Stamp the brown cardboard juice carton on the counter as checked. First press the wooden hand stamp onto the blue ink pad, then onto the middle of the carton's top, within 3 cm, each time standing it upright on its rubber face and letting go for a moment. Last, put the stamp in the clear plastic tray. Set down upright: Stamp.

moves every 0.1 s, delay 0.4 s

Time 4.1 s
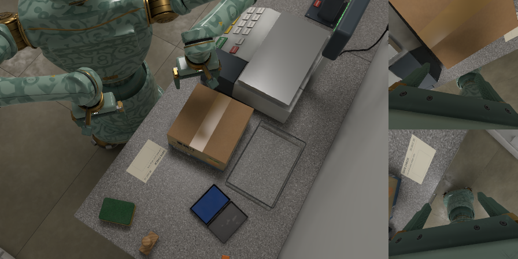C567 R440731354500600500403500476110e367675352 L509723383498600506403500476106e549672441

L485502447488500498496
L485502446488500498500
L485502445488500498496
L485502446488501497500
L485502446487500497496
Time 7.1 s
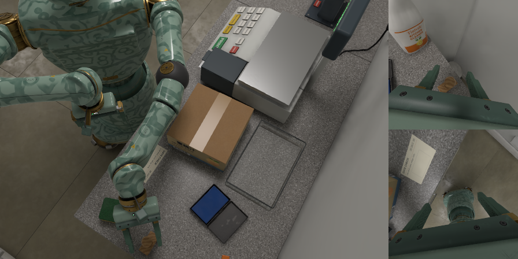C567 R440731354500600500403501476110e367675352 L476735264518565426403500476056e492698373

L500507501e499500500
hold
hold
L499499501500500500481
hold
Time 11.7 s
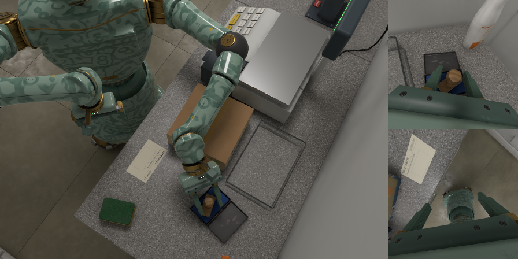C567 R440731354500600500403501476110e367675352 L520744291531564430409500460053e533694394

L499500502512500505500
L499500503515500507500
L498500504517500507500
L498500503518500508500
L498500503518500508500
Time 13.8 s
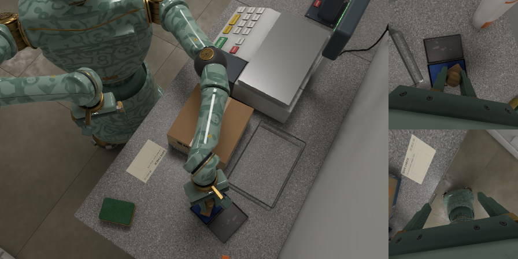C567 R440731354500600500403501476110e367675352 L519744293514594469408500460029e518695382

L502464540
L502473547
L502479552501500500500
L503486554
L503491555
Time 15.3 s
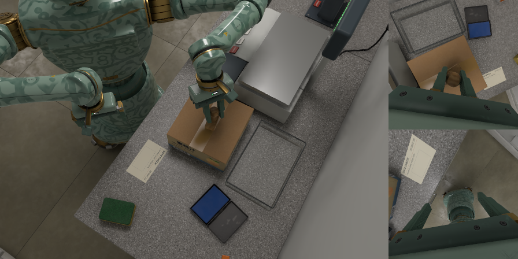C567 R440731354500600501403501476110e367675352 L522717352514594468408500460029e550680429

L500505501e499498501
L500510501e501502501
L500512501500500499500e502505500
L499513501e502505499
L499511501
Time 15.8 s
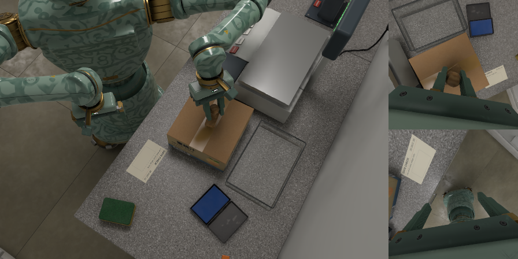C567 R440731354500600500403501476110e367675352 L522718353513594469408500460029e551680431

L500508500
L500505501
L500503500500500500524
hold
hold
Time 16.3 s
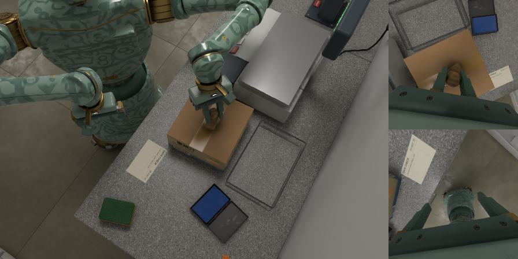C567 R440731354500600500403501476110e367675352 L522724353514594469408501460029e551682431

hold
L500499501
hold
hold
hold
hold
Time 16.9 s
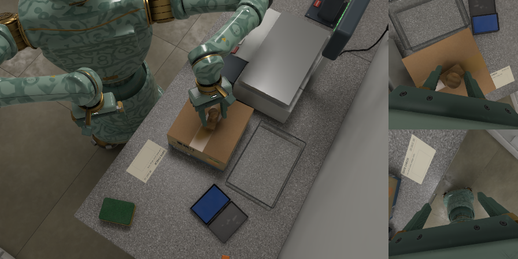C567 R440731354500600500403501476110e367675352 L522726353514594469408501460053e552683431

hold
hold
hold
L500499501500500500473
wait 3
L501495500
L503487498
L511481492
L524479483
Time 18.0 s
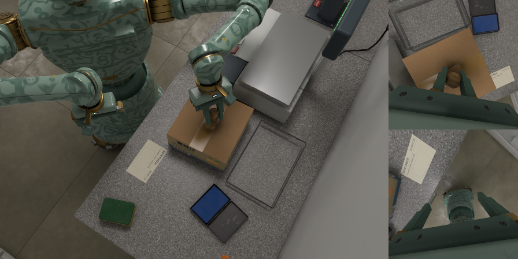C567 R440731354500600500403501476110e367675352 L522726353514594469408501460029e552683431

L536484475
L542494471
L544503470
L544508470
L544514471
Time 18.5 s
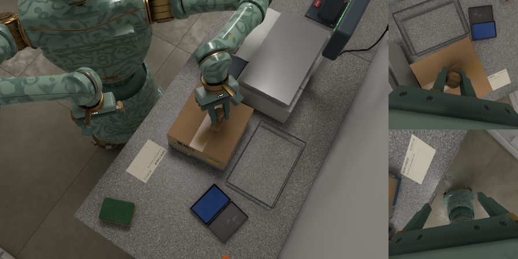C567 R440731354500600500403501476110e367675352 L528719349514594469408501460029e551681430

L541519472
L536524475
L529526480
L519524487
L510519494
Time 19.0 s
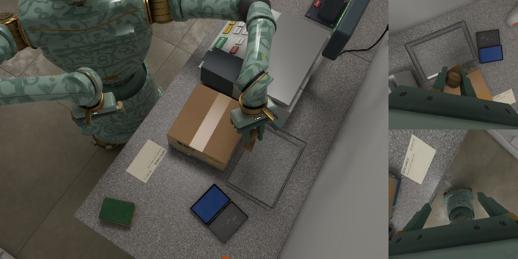C567 R440731354500600500403501476110e367675352 L551721333514594470408501460029e549685420

L504512498
L501505500499500500500
Le500496501
hold
hold
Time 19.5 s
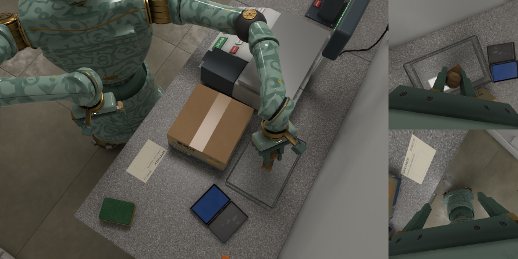C567 R440731354500600500403500476110e367675352 L565733324514594470408501460029e547692412

L499499500
hold
L499500501
L500506501
L500513501
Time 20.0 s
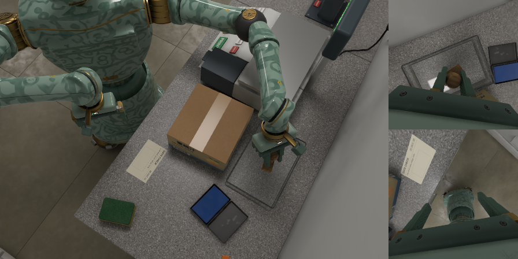C567 R440731354500600500403501476110e367675352 L565735324514594469408501460029e547691412

L500519500
L500522500
L500520501
L500516501
L499511501
L499507501
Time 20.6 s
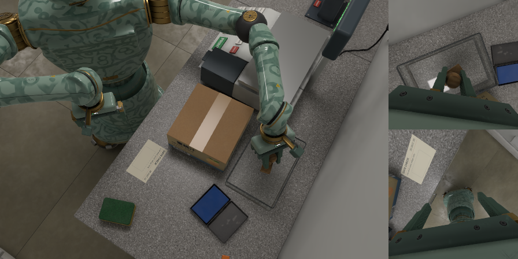C567 R440731354500600500403501476110e367675352 L565740324514594469408501460029e548694412

L500503501
hold
hold
L500500500500500500525
hold
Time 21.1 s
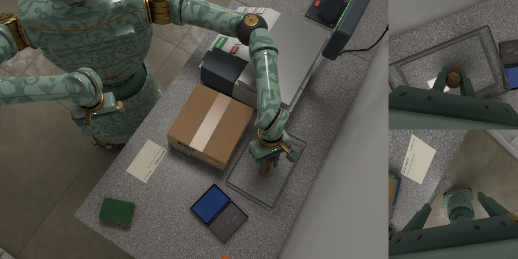C567 R440731354500600500403501476110e367675352 L565748324514594469408501460029e549697413

hold
L499499501
L499495502
L499488503
L498477504500500500526
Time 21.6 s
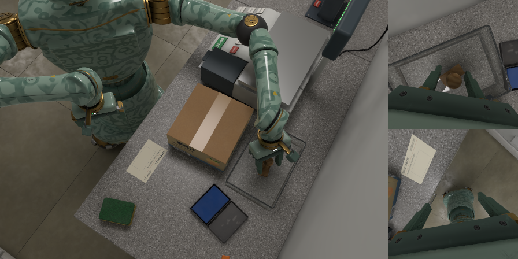C567 R440731354500600500403501476110e367675352 L565749324514594469408501460054e549697413

L497464506
L496455508
L496451508
L497455508
L497461507e494482502
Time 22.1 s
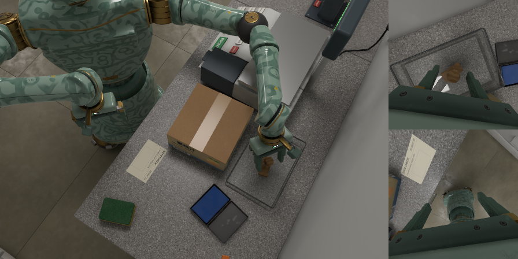C567 R440731354500600500403500476110e367675352 L565742325514594469408501460078e549696414

L497470505e494483501
L498480504e496490500
L499488503
hold
R500499500
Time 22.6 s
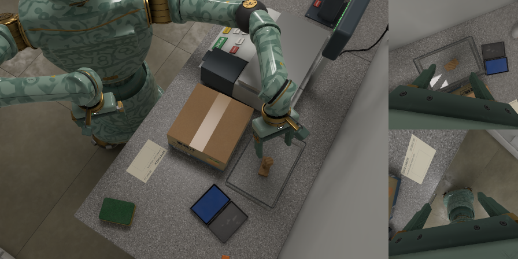C567 R440731354500600500403501476110e367675352 L563719329514594469408501460080e547686415

hold
hold
hold
hold
hold
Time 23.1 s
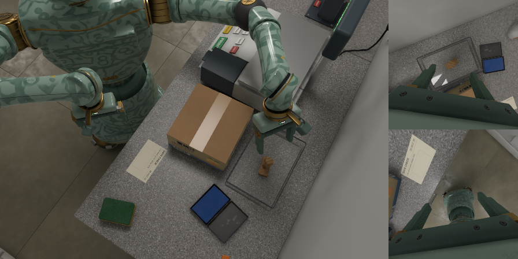C567 R440731354500600500403501476110e367675352 L563715330514594469408501460080e546683415

hold
hold
hold
hold
hold
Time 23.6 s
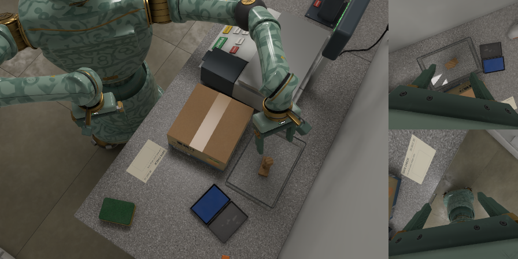C567 R440731354500600500403501476110e367675352 L563715330514594469408501460080e546683415

done
